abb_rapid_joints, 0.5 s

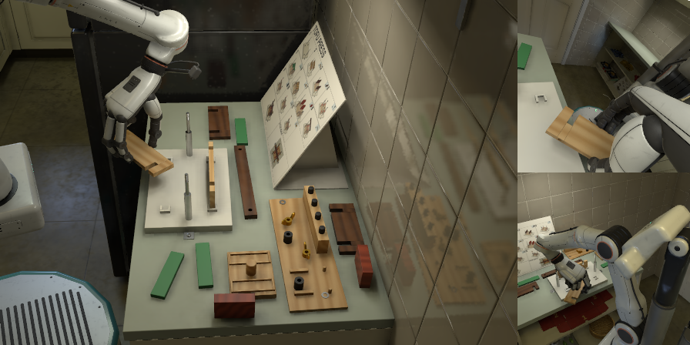R joints 1 14 106 -52 116 125, 440 -77 89, 1 -3 -100, -95 -32 0, 55, tips 21 27 176, 34 103 178, 9 103 177, -14 61 80, -31 60 72. Torso joints 457. Base. Camera 215 -1247 950, 34 71 -62, 91 -40 3
MoveAbsJ [0.9,13.6,106.4,-51.8,116.5,125.3], vmax, fine, tool0;
g_MoveTo 54.5;
Set_thumb [20.6,27.1,176.2];
Set_index [33.6,102.6,177.9];
Set_middle [9.1,103.4,177.4];
Set_ring [-14.0,60.9,79.6];
Set_little [-31.2,59.6,72.4];
Set_torso [456.8];
Set_base [0.0,0.0,0.0];

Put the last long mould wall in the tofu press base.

MoveAbsJ [10.1,17.9,102.4,-45.5,118.1,134.4], vmax, fine, tool0;
g_MoveTo 39.6;
Set_thumb [22.4,46.5,172.8];
Set_index [32.5,92.7,176.1];
Set_middle [8.8,94.7,175.3];
Set_ring [-14.2,61.3,79.4];
Set_little [-30.4,59.1,72.8];
